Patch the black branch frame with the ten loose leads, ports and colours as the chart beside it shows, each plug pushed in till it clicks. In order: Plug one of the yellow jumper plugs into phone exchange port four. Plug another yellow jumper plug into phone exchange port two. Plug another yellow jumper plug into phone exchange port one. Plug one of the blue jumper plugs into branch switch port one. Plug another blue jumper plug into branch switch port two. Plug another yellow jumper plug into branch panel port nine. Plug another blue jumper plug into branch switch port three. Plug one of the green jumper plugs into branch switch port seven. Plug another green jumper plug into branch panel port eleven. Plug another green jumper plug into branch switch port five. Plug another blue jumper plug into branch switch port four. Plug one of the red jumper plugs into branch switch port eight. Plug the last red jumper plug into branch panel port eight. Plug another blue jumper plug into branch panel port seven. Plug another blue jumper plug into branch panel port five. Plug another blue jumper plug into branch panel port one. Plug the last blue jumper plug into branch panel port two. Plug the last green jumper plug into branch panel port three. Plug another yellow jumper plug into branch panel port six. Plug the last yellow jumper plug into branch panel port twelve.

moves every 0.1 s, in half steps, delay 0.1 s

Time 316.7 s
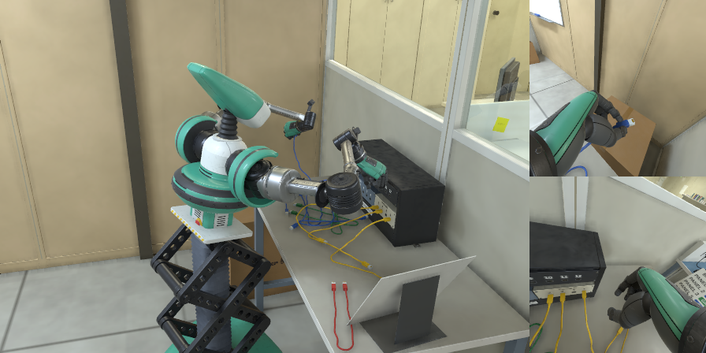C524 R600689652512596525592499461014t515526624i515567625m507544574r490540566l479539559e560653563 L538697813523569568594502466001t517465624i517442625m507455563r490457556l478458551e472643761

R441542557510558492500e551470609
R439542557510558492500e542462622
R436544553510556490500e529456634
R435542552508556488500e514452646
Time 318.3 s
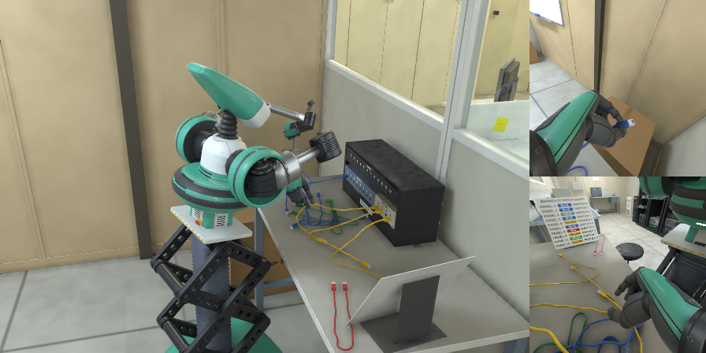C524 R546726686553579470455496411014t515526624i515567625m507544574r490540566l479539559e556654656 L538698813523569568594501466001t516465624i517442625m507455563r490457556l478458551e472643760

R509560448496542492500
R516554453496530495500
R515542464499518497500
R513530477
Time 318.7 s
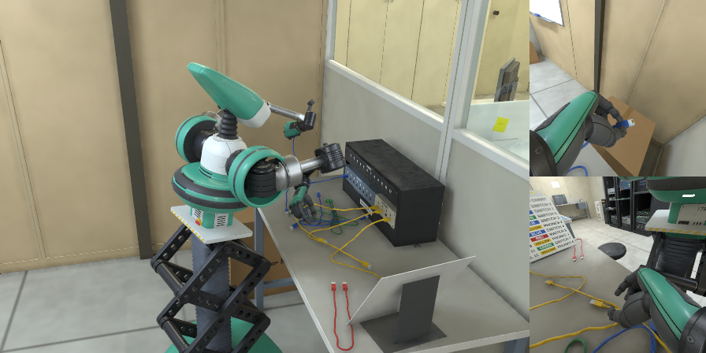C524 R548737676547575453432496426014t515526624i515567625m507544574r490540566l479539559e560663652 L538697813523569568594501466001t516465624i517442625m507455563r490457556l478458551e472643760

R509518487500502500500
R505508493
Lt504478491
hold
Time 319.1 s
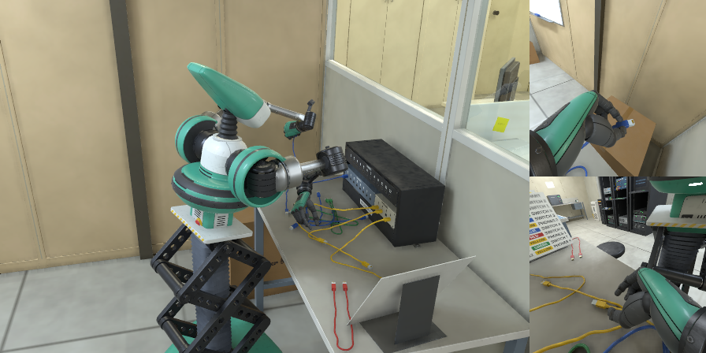C524 R549741674546575452431496428014t515526624i515567625m507544574r490540566l479539559e561665649 L538697813523569568594501466001t516465624i517442625m507455563r490457556l478458551e472643760

hold
hold
hold
hold
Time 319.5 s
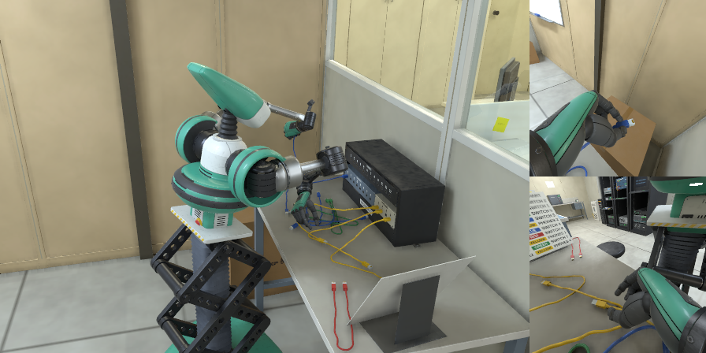C524 R549741674546575452431496428014t515526624i515567625m507544574r490540566l479539559e561665649 L538697813523569568594501466001t517465624i517442625m507455563r490457556l478458551e472643760

hold
hold
hold
hold
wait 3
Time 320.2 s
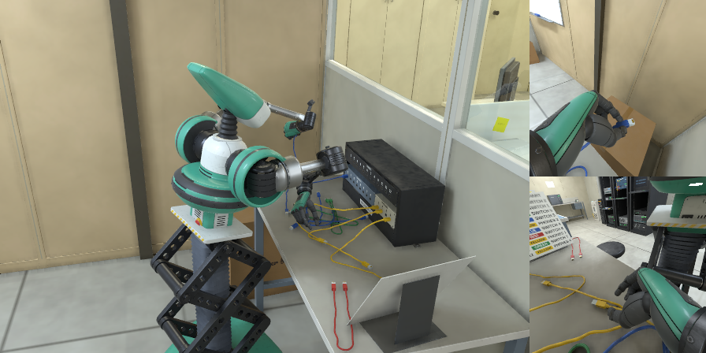C524 R549741674546575452431496428014t515526624i515567625m507544574r490540566l479539559e561665649 L538697813523569568594501466001t517465624i517442625m507455563r490457556l478458551e472643760

hold
hold
hold
hold
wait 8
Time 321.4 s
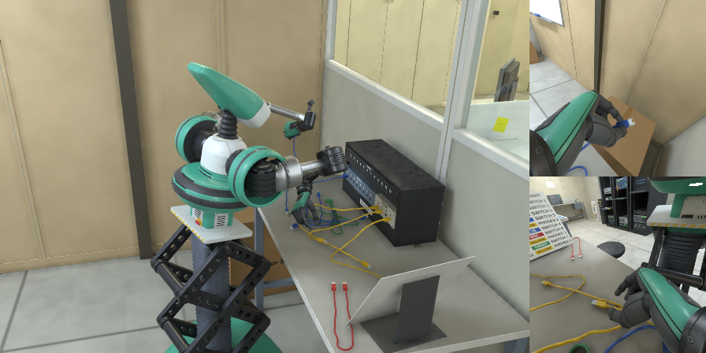C524 R549741674546575452431496428014t515526624i515567625m507544574r490540566l479539559e561665649 L538697813523569568594501466001t517465624i517442625m507455563r490457556l478458551e472643760

hold
hold
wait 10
R511502491t500501500i500499500
R525506481500498500500t500502500i500498500 Lt501478491
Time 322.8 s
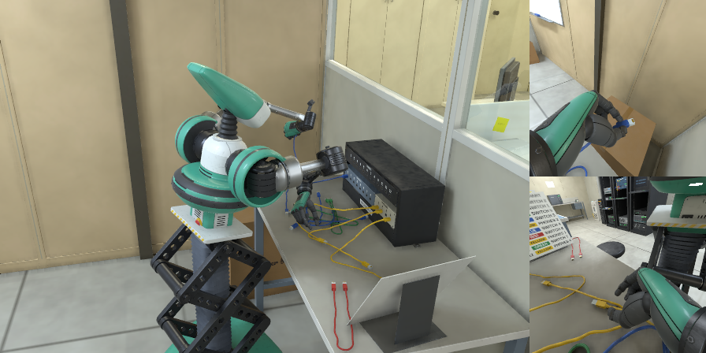C524 R549741674546575452431496428014t515526624i515567625m507544574r490540566l479539559e561665649 L538697813523569568594501466001t517465624i517442625m507455563r490457556l478458551e472643760

R543510469t501508498i501492498m500500498r500500498l500500499
R552514463500498500500t500502500i500498500m499500500r500499500l500500501
R556516458500498500500t501507498i501493498m500500499r500500499l500500499
R551518462500496500500t500499501i500502501m500500501r500500501l500500501
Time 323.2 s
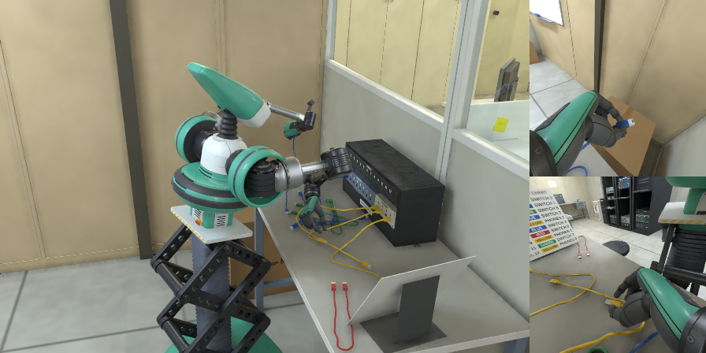C524 R559743667547575453432496427007t515531624i516562625m506544573r490540565l479539559e565664644 L538697813523569568594501466001t517464624i517442625m507455563r490457556l478458551e472643760

R535524473t499497501i499503501
R519528486
R507526493
R499520497t500497500i500503500
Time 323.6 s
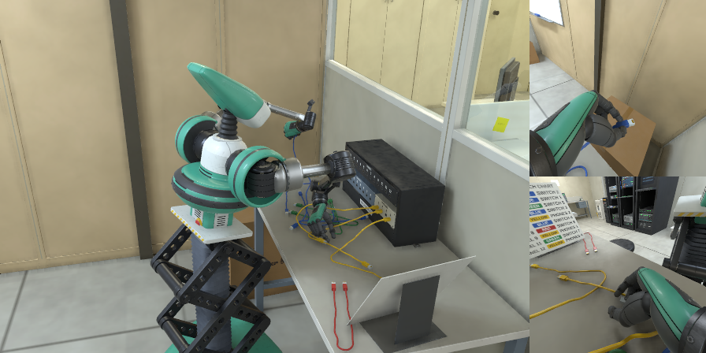C524 R565749662547575454433496426010t515529624i515565626m506544574r490540566l479539560e567666640 L538697813523569568594501466001t517464624i517442625m507455563r490457556l478458551e472643760

R493512493t500497500i500503500
R486506488t500499500i500502500
R483502486t500496500i500505500
R480500491t499496500i500504500
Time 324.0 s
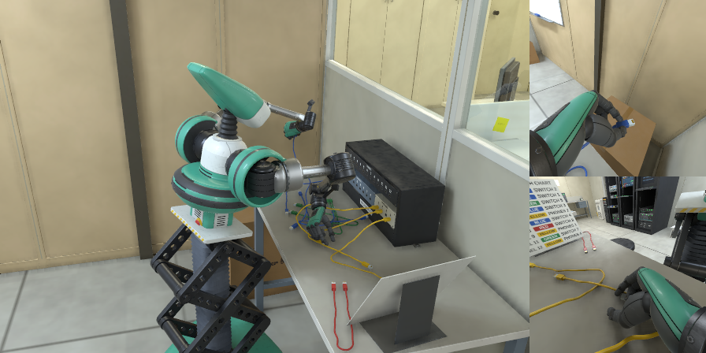C524 R564751661548575454433497426015t516526625i515567625m506544574r490540566l479539560e567667640 L538697813523569568594501466001t516464624i517442625m507455563r490457556l478458551e472643760

R477500501t499496500
R475500515t499499500i499500500
R478500521t498500500i500499500
R481500521t498502500i500498500
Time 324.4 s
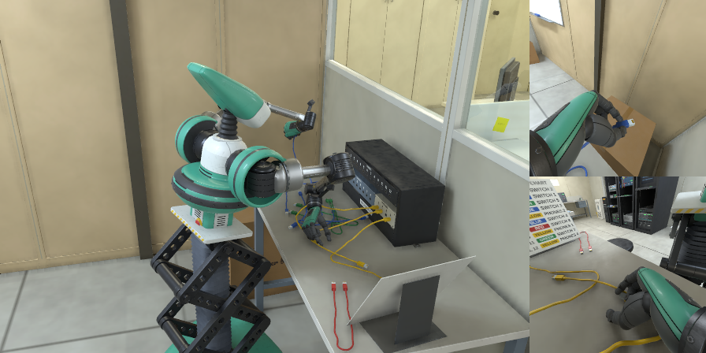C524 R559751662548575454433497426020t516522624i515570625m506544574r490540566l479539560e567668641 L538697813523569568594502466001t516464624i517442625m507455563r490457556l478458551e472643760

R482500519t499505499i501495499l500500499
R483500517t500510498i501491498m500500497r500500497l500500498
R491500513t500517496i502484496l501500497
Rt501522493i502480493m500500497r500500497
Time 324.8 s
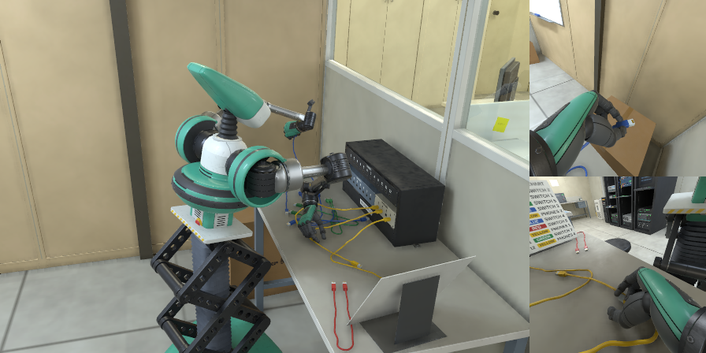C524 R556751666547575454433496426009t516530623i516563624m507544572r490540564l478539558e564669644 L538697813523569568594502466001t516464624i517442625m507455563r490457556l478458551e472643760

Rt501518494i502484494m500500497r500500497l501501497
Rt501512496i502490496m500500497r500500497
R500502500t500504500i500496500m500500497r500500497l500500498 Lt504478491i503523489
Rt499492504i498508504m500500505r500500505l500499504
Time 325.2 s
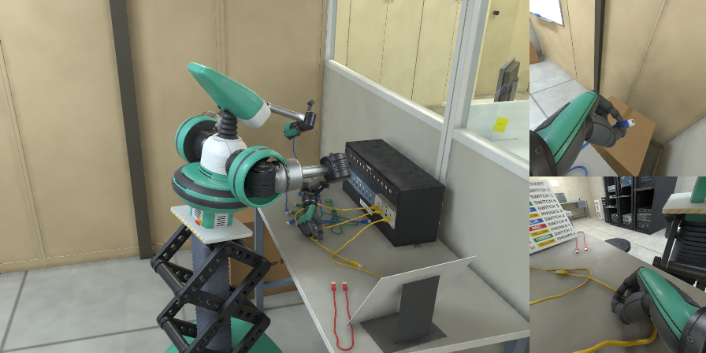C524 R556751666547575454433496426000t516542620i517552621m507544569r490540561l479540555e564669645 L538697813523569568594501466001t516464624i517442625m507455563r490457556l478458551e472643760

R500504500t499496504i498506504
Rt499498503i499503503
Rt499501501i500498501
Rt499503501i501495500 Lt501478491i504522490
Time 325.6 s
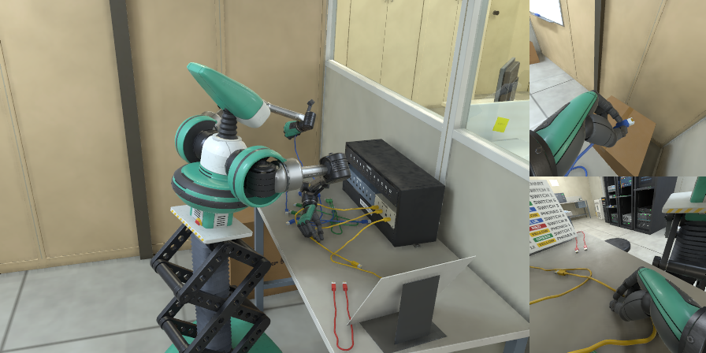C524 R555751666547575454433497426000t517540624i516558626m507544574r490540566l479539559e564669645 L538697813523569568594501466001t518465624i516442625m507455563r490457556l478458551e472643760

Ri501494499
Rt499503499i501494498
Rt499513495i502485495m500500498r500500498l500500498
Rt500521490i504478490m500500497r500500497l500500497
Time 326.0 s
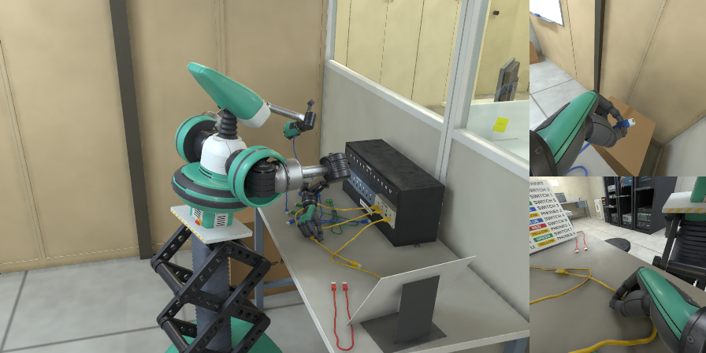C524 R556751666547575454433497426000t517541625i516553625m507544574r490540566l479539559e564669645 L538697813523569568594501466001t518465624i518442625m507455563r490457556l478458551e472643760

R499498497t500520491i504481491r500500498l500500498
R498488499t499507496i502494496m500499500l501500500
R495472504t498490500i499509500m500500502r500500502l500500502
R486452513t498484501i499515501m500500503
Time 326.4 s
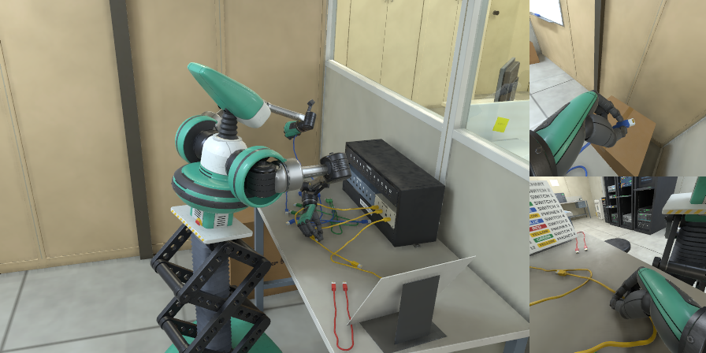C524 R555750666547575454433497426000t517542624i517553625m507543572r490540564l479539557e564669645 L538697813523569568594502466001t517465624i518442625m507455563r490457556l478458551e472643760

R478438521t498485501i498514501l500500502
R473434528r500500501
R475438526
R479450520
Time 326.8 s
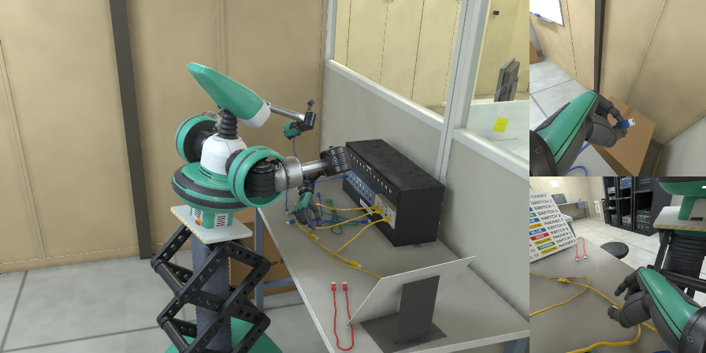C524 R551738671547575454433497426013t515527624i515567625m507544574r490540566l479539559e564663646 L538697813523569568594501466001t517465624i518442625m507455563r490457556l478458551e472643760

R486468513e493478510
R494486505e495486507
hold
R500498500
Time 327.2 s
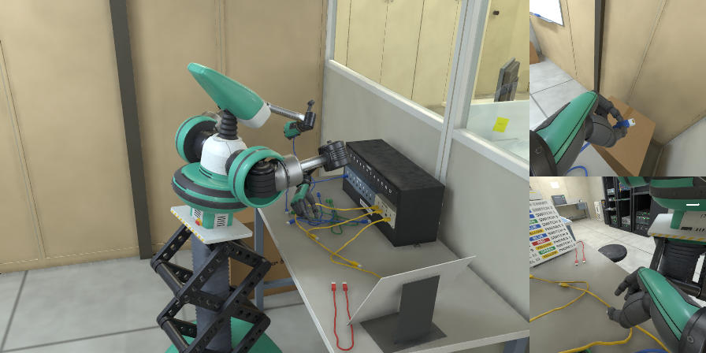C524 R549732673547575454433496426014t515527624i515567625m507544574r490540566l479539560e563659648 L538697813523569568594502466001t517465624i519442625m507455563r490457556l478458551e472643760

hold
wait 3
R499502502
R495508507500504500500
R489516512502510501500
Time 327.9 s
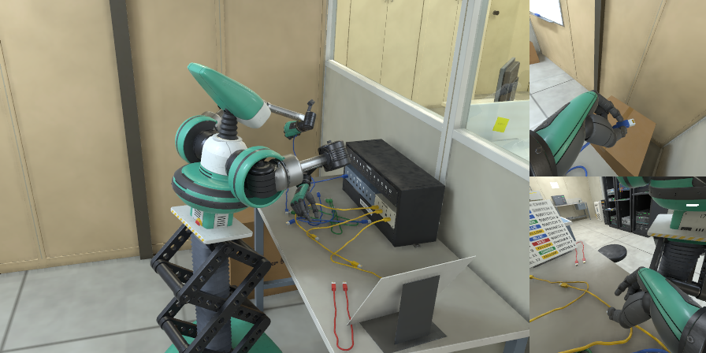C524 R549732673547575454433496426014t515527624i515567625m507544574r490540566l479539560e563659648 L538697813523569568594501466001t517465624i519442625m507455563r490457556l478458551e472643760

R482526522502516501500
R478534528503518502500
R482530526503518502500
R487522518502514501500
